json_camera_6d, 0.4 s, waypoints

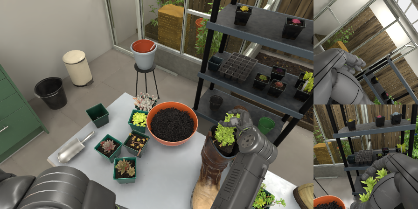R 245 46 706, -46 -2 89, 75 -54 38, 48, tips 12 12 104, 17 65 105, 4 79 105, -12 69 102, -23 71 91. L -511 -233 472, 99 -15 1, 11 65 -75, 81, tips 13 10 103, 18 -89 104, 3 -89 105, -11 -90 102, -24 -88 86. Camera 1672, -1 -67 -74
{"right": {"position": [0.245, 0.046, 0.706], "rotation": [-0.470, -0.842, -0.264, 0.754, -0.539, 0.376], "gripper": 0.048, "thumb": [0.012, 0.012, 0.104], "index": [0.017, 0.065, 0.105], "middle": [0.004, 0.079, 0.105], "ring": [-0.012, 0.069, 0.102], "little": [-0.023, 0.071, 0.091]}, "left": {"position": [-0.511, -0.233, 0.472], "rotation": [-0.106, -0.744, -0.660, 0.112, 0.651, -0.751], "gripper": 0.081, "thumb": [0.013, 0.010, 0.103], "index": [0.018, -0.089, 0.104], "middle": [0.003, -0.089, 0.105], "ring": [-0.011, -0.090, 0.102], "little": [-0.024, -0.088, 0.086]}}

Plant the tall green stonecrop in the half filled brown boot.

{"right": {"position": [0.240, 0.072, 0.734], "rotation": [-0.470, -0.843, -0.262, 0.754, -0.538, 0.376], "gripper": 0.033, "thumb": [0.013, 0.034, 0.100], "index": [0.014, 0.055, 0.104], "middle": [0.003, 0.063, 0.102], "ring": [-0.007, 0.066, 0.102], "little": [-0.023, 0.071, 0.092]}, "left": {"position": [-0.514, -0.231, 0.471], "rotation": [-0.108, -0.743, -0.661, 0.112, 0.652, -0.750], "gripper": 0.081, "thumb": [0.013, 0.010, 0.103], "index": [0.018, -0.089, 0.104], "middle": [0.003, -0.089, 0.105], "ring": [-0.011, -0.090, 0.102], "little": [-0.024, -0.088, 0.086]}}
